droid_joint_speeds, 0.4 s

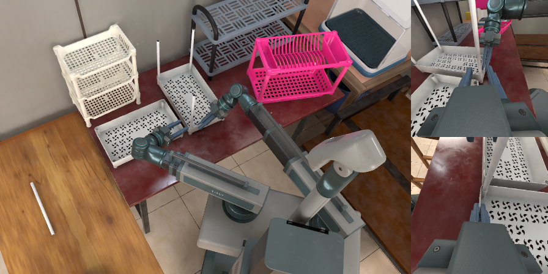R joints -45 129 108 45 -86 -91, 392 414 793, -45 54 -71, 73 68 6, 2. L joints 81 12 16 69 -109 -97, 314 481 881, 81 -47 -34, -50 -87 0, 34. Torso joints 473. Camera -520 301 2214, 52 5 -85, 23 -97 9

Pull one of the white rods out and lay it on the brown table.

[0.00, 0.000, 0.000, 0.00, 0.00, 0.00, 1.00, -0.16, -0.012, -0.012, 0.02, 0.15, 0.06, 0.58, 0.000]
